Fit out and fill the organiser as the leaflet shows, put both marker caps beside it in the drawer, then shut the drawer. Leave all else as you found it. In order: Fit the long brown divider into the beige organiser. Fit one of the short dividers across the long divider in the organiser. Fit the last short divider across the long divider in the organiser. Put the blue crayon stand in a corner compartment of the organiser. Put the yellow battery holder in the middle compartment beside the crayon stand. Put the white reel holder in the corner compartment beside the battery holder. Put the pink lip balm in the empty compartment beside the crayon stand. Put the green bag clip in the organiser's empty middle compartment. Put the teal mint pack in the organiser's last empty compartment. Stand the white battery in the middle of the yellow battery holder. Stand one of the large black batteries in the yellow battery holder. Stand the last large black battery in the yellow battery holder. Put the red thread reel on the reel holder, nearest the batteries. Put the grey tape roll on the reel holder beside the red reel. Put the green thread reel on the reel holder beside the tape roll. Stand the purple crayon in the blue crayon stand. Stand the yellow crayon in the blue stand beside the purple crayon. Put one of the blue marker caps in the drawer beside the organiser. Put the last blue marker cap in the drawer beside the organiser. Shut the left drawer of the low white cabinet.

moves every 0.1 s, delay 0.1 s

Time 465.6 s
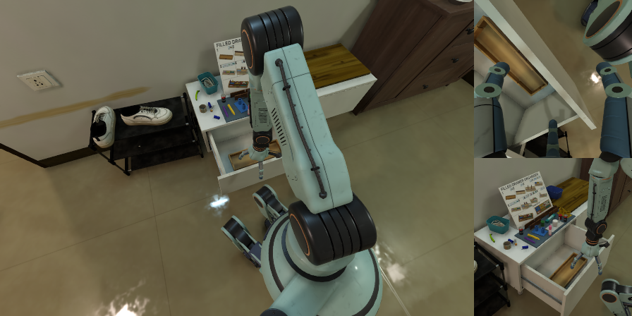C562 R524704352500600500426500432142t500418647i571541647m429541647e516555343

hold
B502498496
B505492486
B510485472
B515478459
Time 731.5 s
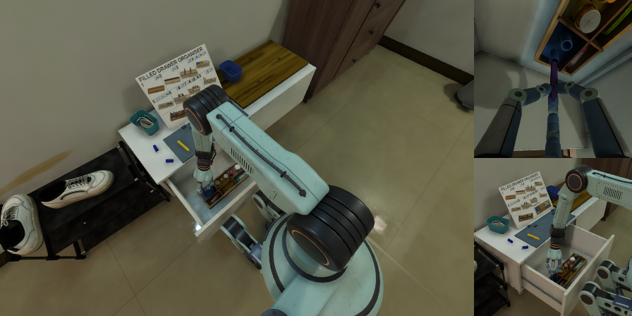C562 R455731327484590459569480430008t500489647i512506646m490506646e482592333

R500506500
R500505500
R500505500
R500506500
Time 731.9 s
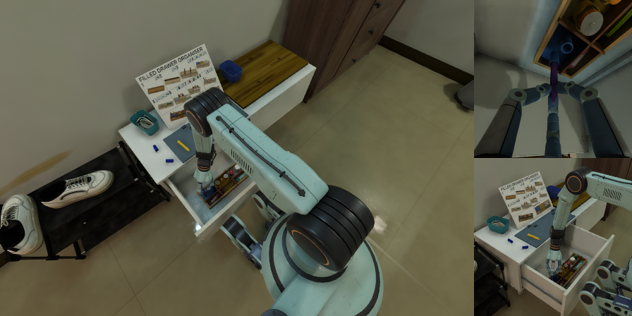C562 R455734327484590459569480430008t500489647i512506646m490506646e482594333

R500506500
R500505500
R500505500
R500505500
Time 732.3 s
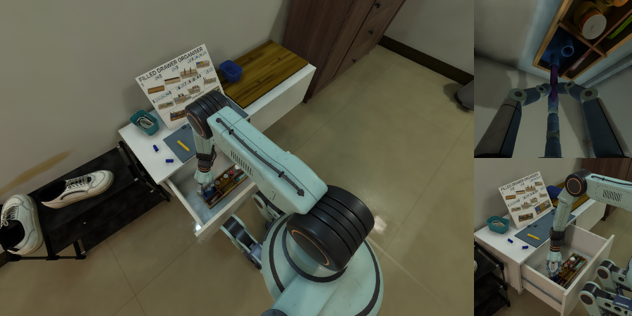C562 R455736327484590459569480430008t500489647i512506646m490506646e482597333

R500506500
R500506500t501508495i488494493m508494495
R500505500
R500505500
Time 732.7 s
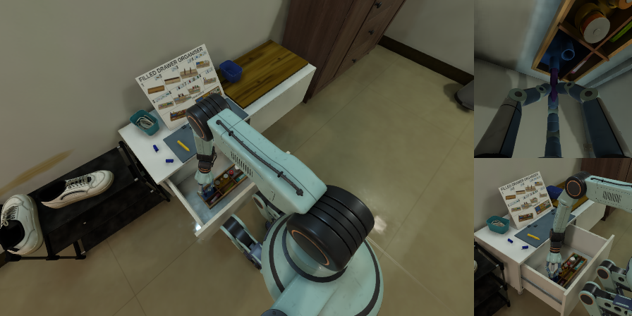C562 R455739326485590458569480430008t500489646i512507646m490506646e482599333

R500506500
R500506500
R500504500
hold
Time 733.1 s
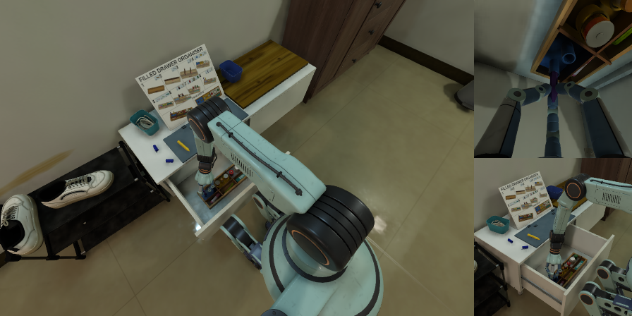C562 R455741326485590458569480430008t500489646i512507646m490506646e482602333

hold
Rt500504498i495497497m505497498
Rt500500501i500499500m501500500
Rt500498500i502501500m498501500
R500500500t500496500i503502500m497502500
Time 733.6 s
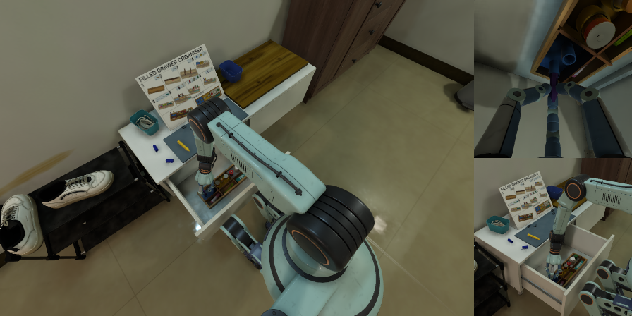C562 R455741327484590459569480430010t500488646i512507646m489506647e482602333

Rt500497499
Rm497501500
Rt500498500m498501500
Rm498501500
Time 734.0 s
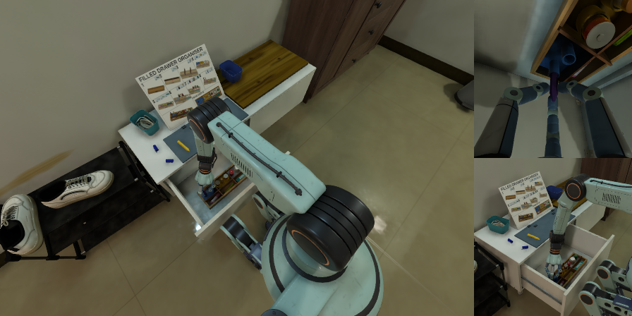C562 R455741327484590459569480430017t500484646i515509646m486508646e482602333

R500499500t500493500i505503500m495504500
R500492500t500494500m495503500
R501483499501498501500
R504470496504492503500i502501501
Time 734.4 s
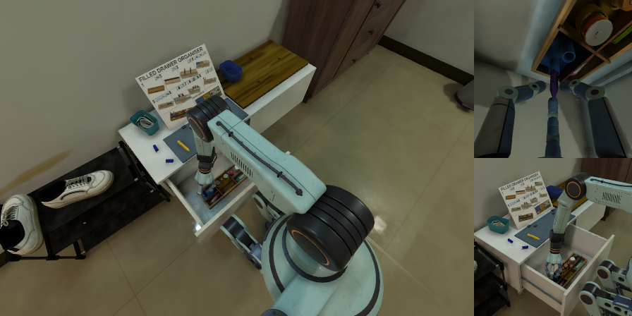C562 R455739327484590459569480431028t500478646i519511646m481511646e482601333

R506458493507485505500
R505450493509479507500
R503449495510476507500
R502448497511476506500
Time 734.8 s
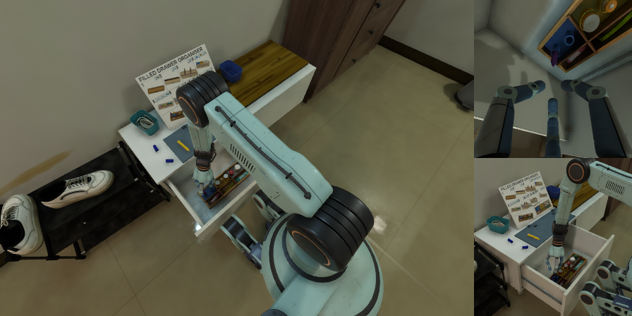C562 R457720324485593466585494448030t500477646i520512647m480511646e481581331

R500447499511475506500
R497448504511472505500
R494451511511470504500
R489459522512468504500
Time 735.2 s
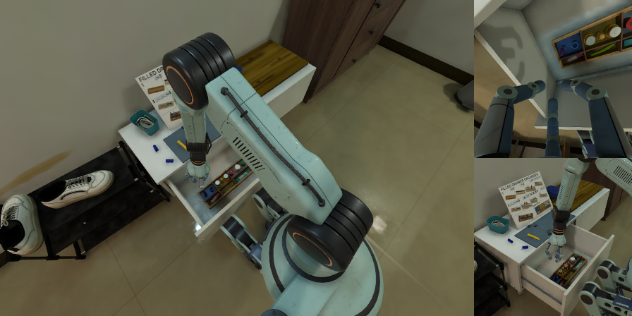C562 R457697326488597478599509486030t500477646i520512647m480511646e484556323

R485468532512468503500
R481480540511470502500
R479490544510472501500
R479496546509475500500
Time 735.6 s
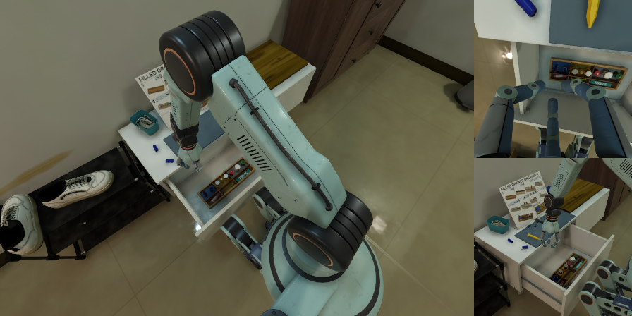C562 R450685341491599490593512535030t500477646i520512647m480511646e487547318

R479499546509476500500
R479501544509477499500
R480503541508479499500
R486505529506485499500
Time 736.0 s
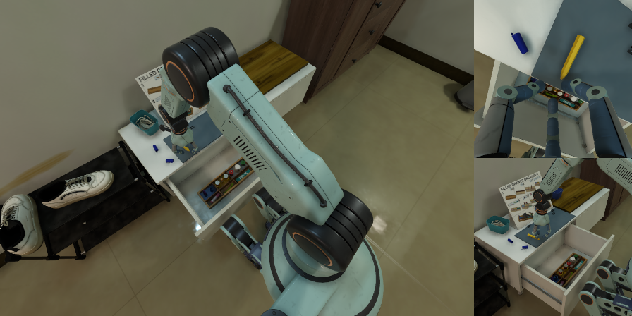C562 R441685361494600501574504567030t500477646i520512647m480511646e485554322

R492506517504491500500
R496504507
R499501502
hold
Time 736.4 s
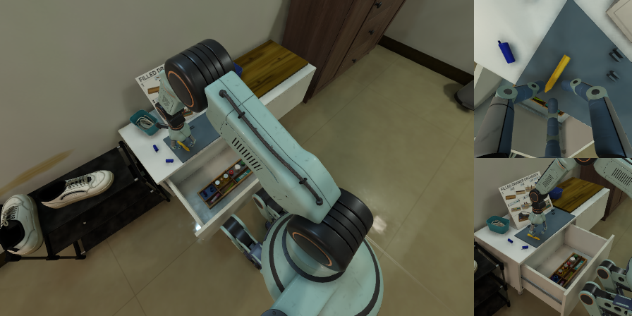C562 R438686368495600504566500575030t500477646i520512647m480511646e483560324

R500500500500500500500
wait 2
R501507500
R502513501500499500500
R501516501
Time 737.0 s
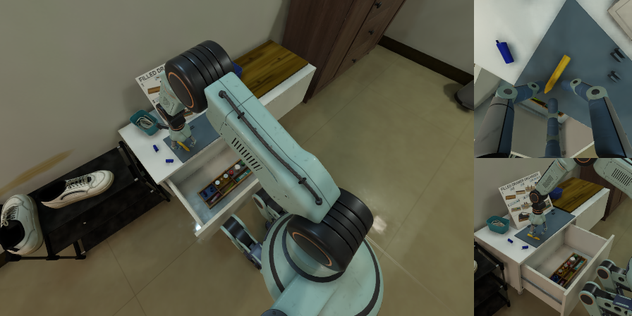C562 R438688368495600504566500575030t500477646i520512647m480511646e483561325

R500514501
R501508500
R501502500
R500500500
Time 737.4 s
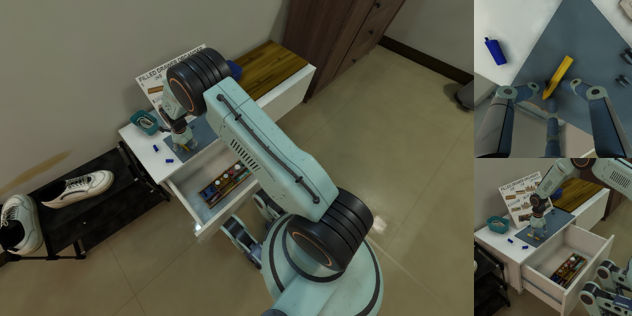C562 R438693368495600504565500576030t500477646i520512647m480511646e482565326

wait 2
R500501500
R500502500
R500503500
R500503500
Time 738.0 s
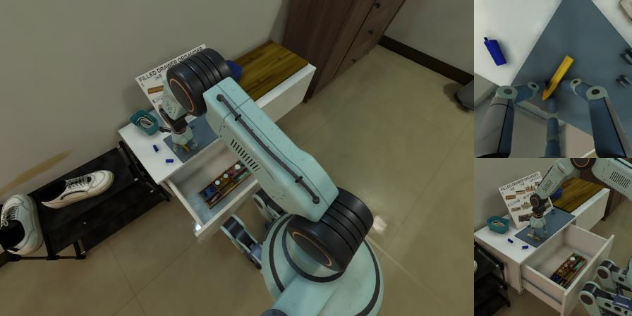C562 R438694368495600504565500576030t500477646i520512647m480511646e482565326

R500500500
R500500500
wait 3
Rm500501501
Ri498499500
R500501500t500504501i495497500m504498501
R499501499m505498500
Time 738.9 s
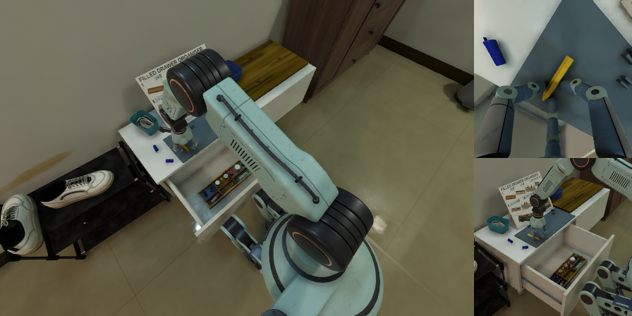C562 R438694368495600504565500576029t500477646i519511647m481511647e482565326

Rt500504501i495497500m505497500
Rt500506500i495497500m505497500
R500501500t500506500i495497500m504497500
Rt500501499i495497499m505497499
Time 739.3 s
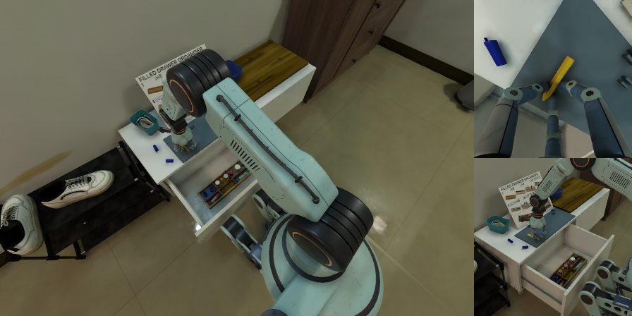C562 R438694368495600504565500576017t500483648i514508647m486508647e482565326

Ri494496499m500500499
Ri494496499
Ri495496499
Ri494496499
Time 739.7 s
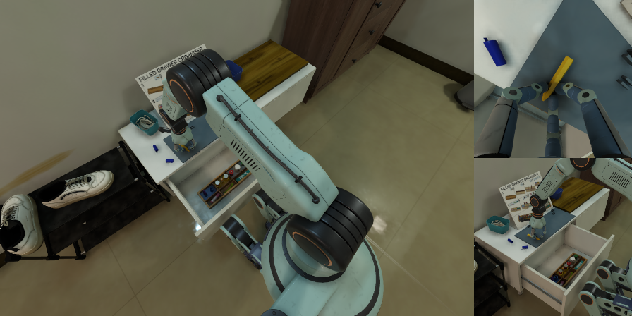C562 R438694368494600504565500576014t500482647i509507648m486508646e482565326

Rt500502499i497497498m501499499
Rt500506498i494495496m505497498
Rt500507497i493494494m506496497
hold
hold
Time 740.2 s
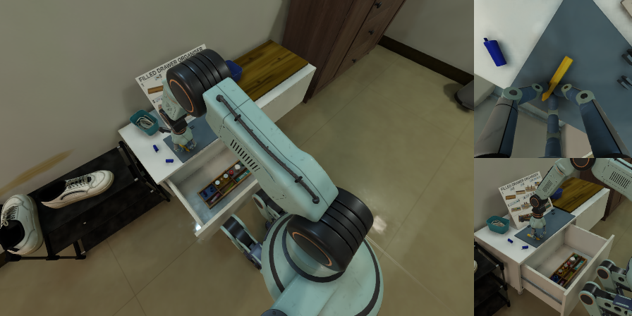C562 R438694368494600504565500576009t500483647i505506646m490507645e482565326

R501497499i496495498
R502491498500501500500
R510489490500504500500
R521494478500508500500
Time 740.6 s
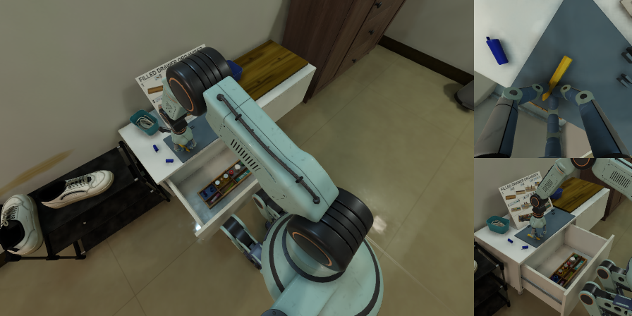C562 R438692368495600504566500575007t500484646i504505645m490506644e482564325

R523500476500508500500
R517503482500505499500
R509504490500503499500
hold
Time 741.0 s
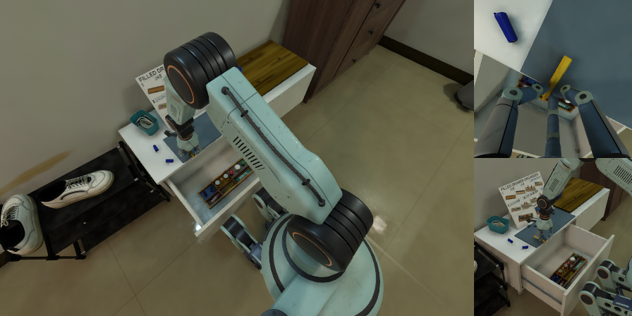C562 R447691359495600505573500568006t500484646i504505646m490506644e484556323

hold
hold
hold
R500502501500501500500
R499504501500503500500
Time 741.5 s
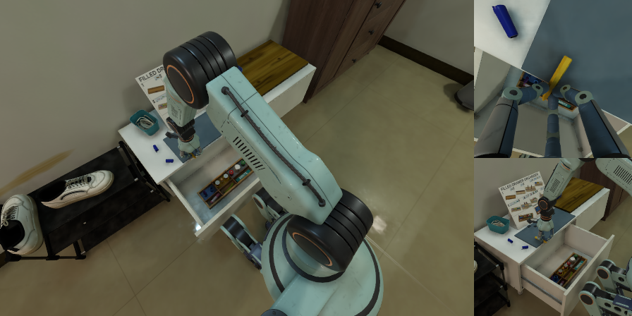C562 R448692358496600505574500567006t500484646i504505646m490506644e484556323

R499505501500503500500
R500504500
R500502500
hold
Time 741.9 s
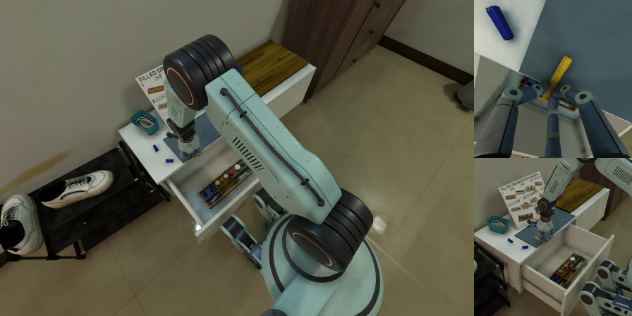C562 R447694358496600505576500565006t500484646i504505645m490506644e484558323

hold
Rt500504499i498496498
Rt500500499i505500500m497501501
Rt500496500i512505501m492504502
Rt500494500i515506501m491505502
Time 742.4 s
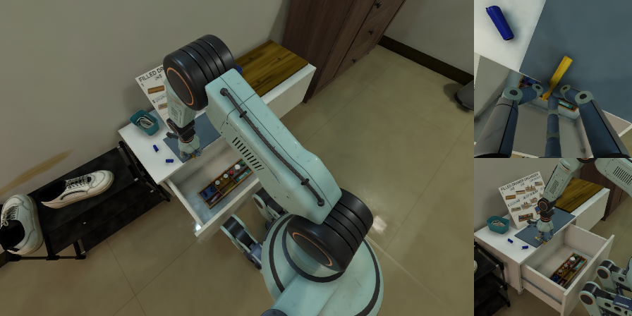C562 R447694358496600505576500565007t500484646i504505645m490506644e483558323

R500500500t500494501i513506501m492504502
Rt500497501i506503501m496502501
Rm499501500
Rt500501500
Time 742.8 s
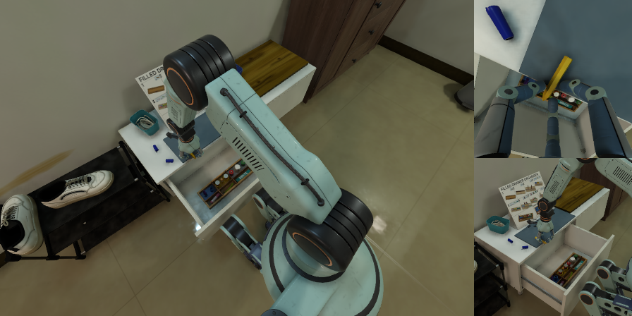C562 R447694358496600505576500565029t500477647i519511647m481511647e483558323

R500499500500501500500i499499499m502499499
R501496499501502502500i499499500m501499500
R502493497503503505500t500501500
R505494493507507510500
R508496490511510515500
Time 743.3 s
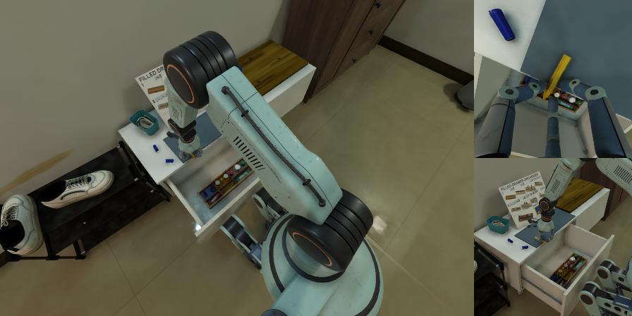C562 R448692358492599507578501563027t500478647i519511647m482510646e485555322

R509498489512512518500
R508500488512512519500
R508502489513512519500
R507503490512511519500
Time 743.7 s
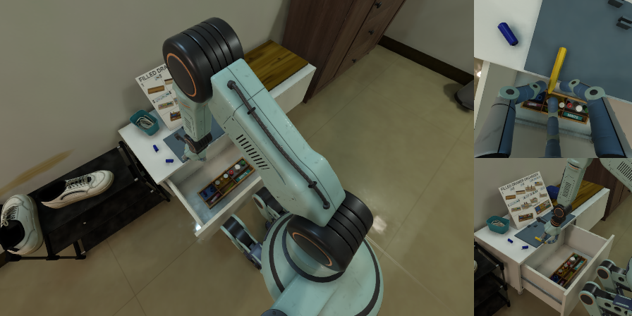C562 R450691354471592527586513550026t500479647i518510647m482510646e486550321

R506505492512510519500
R504508494513509519500
R503511496513508520500
R501512499512507519500
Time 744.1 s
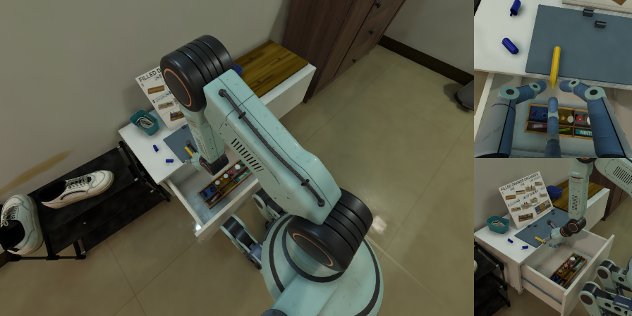C562 R452692350453574548587529540026t500479647i518510647m482510646e482559322

R498509502510505514500
R495506504506502508500
R496503504503501504500
hold
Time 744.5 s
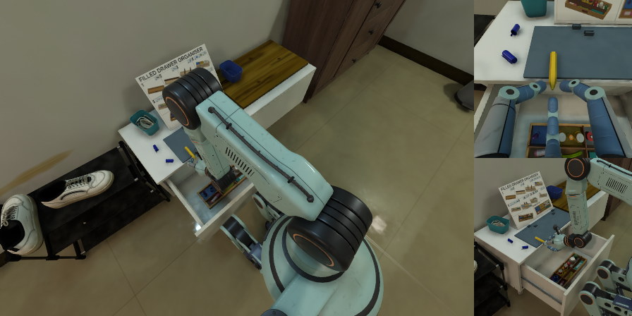C562 R452696351443556561582541539026t500479647i518510647m482510646e477575325

hold
hold
hold
R497500502
R494500505500501500500
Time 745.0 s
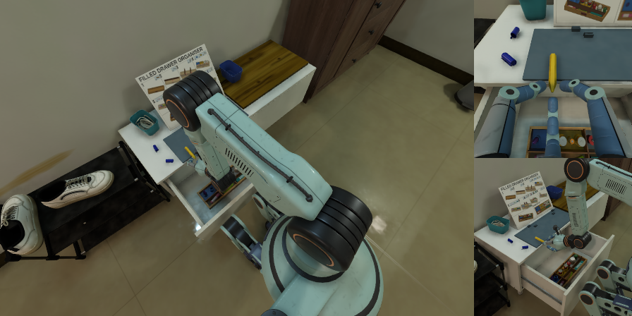C562 R451696352443554562582542539026t500479647i518510647m482510646e477576325

R493500506
R494500505
R497500503
hold
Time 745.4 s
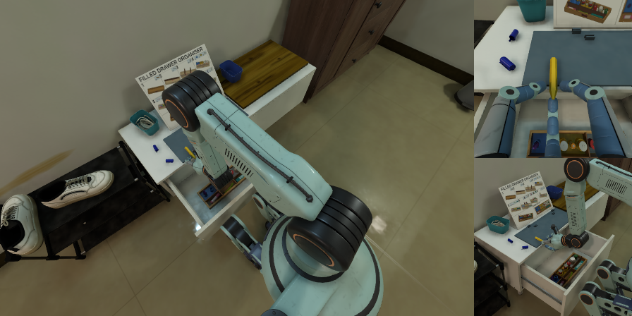C562 R449696354444554562582542538026t500479647i518510647m482510646e476576324

hold
R499500501t500505500i495497500m504498500
hold
Rt500505500i495497500m504498500
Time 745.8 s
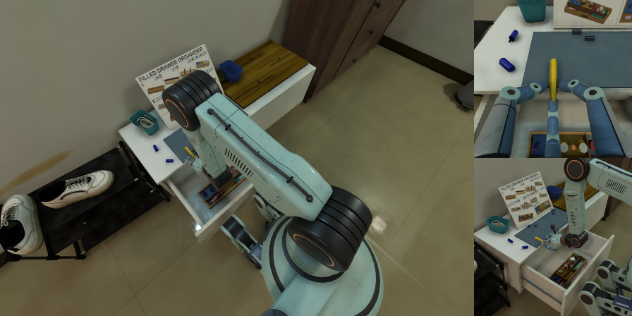C562 R448696354444554562582542538021t500482647i516509647m484509647e476576325

Rt500505500i495497500m504498500
Rt500505500i495497500m504498500
Rt500505500i497498500m504497500
Rt500500499i499500499m505497500
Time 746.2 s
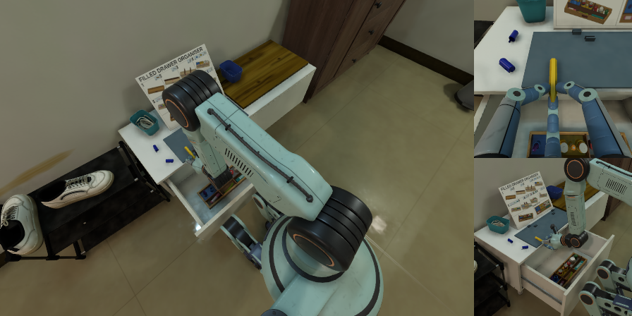C562 R448696354444554562582542538012t500487647i512507648m488507647e476576325

Rt500504498i494496497m504498498
Rt500507496i489494494m507496495
hold
Rt500507497
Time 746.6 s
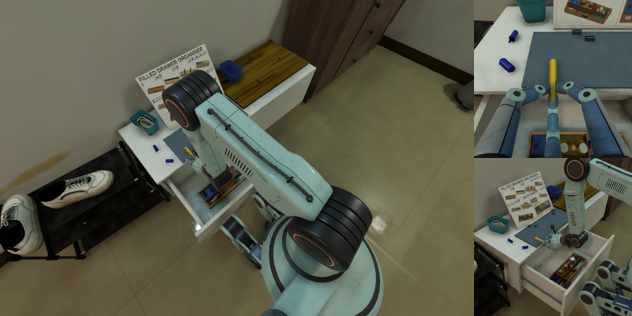C562 R448696354444554562582542538009t500487647i511506647m489506647e476576324

Ri491494495
R500499500
R500492500499501499500m507496496
R501484499496503497500
R507483491490506494500
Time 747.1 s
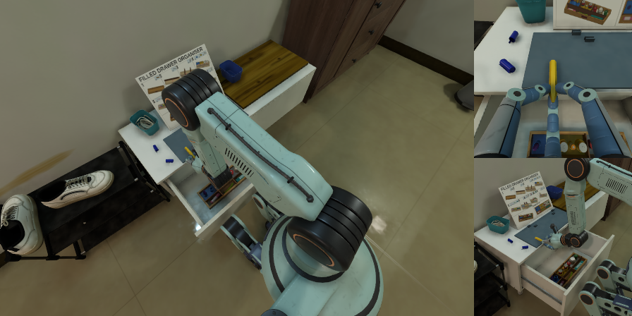C562 R448694354444555562583542537009t500487647i511507647m489506646e477574324

R513485482485510490500
R518490475481512488500
R522495471480513489500t500508496i489492494m508496496
R522500471479514490500t500509496i488492493m509495495
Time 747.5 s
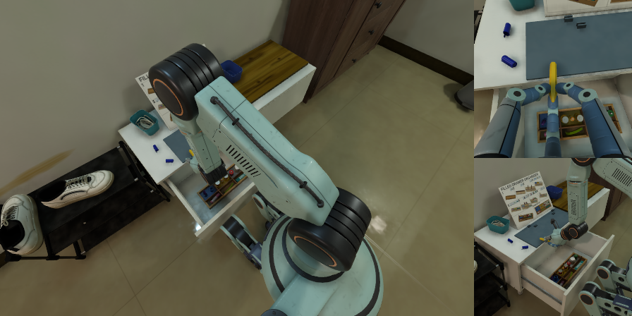C562 R454689347460573555591537518009t500487647i511507647m490506646e479556317

R520506474478515490500i488491493
R517512478476518491500
R512518483476520493500
R508525489475523495500
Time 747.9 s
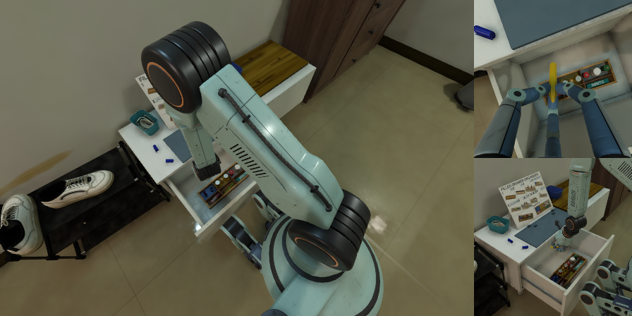C562 R463692336482592535596524486008t500488647i511506647m490506646e482547313

R505530494474524496500
R503535499474525498500
R501537502474526500500
R499537503475526503500
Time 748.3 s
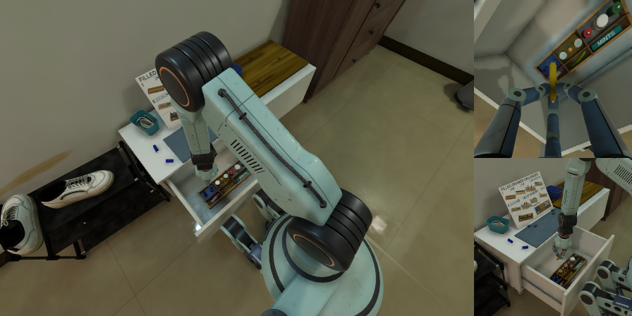C562 R466705331494600502584506446008t500488647i511506647m490506646e482557321

R497536505475525505500
R496535508476523506500
R496534510479521507500
R497528507487514506500
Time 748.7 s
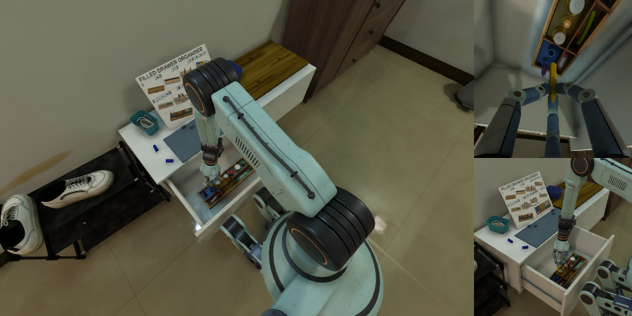C562 R465720332483593468559484421008t500488647i511506647m490506646e487577335

R498522504494507504500
R500512501t500508496i490492494m507496496
R501504500500501500500t500507497i492493495m506497498
hold
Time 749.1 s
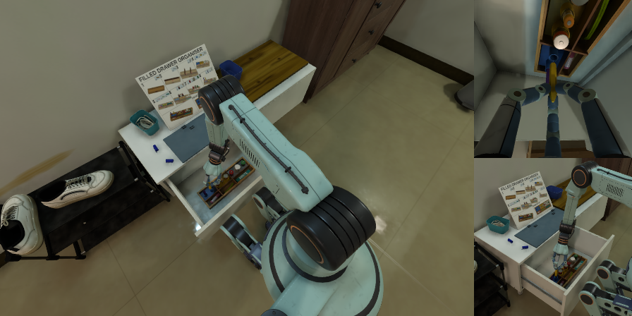C562 R464730334473587459549476416009t500488647i511506647m490506646e490591340

Rm506497497
hold
hold
R499501500501500500500
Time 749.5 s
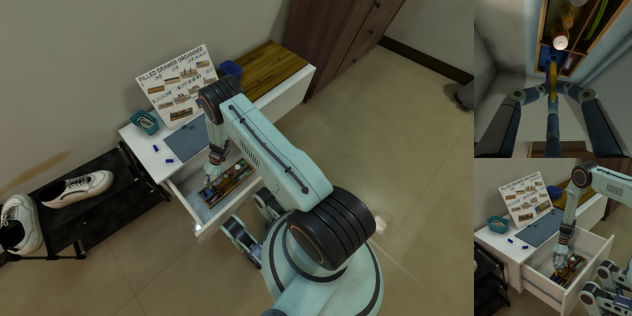C562 R464730334473588460549477416009t500487647i511506647m490506646e490590340

R499502500502500499500
R500503499503500497500
R500503499504500497500
R499504499503500498500
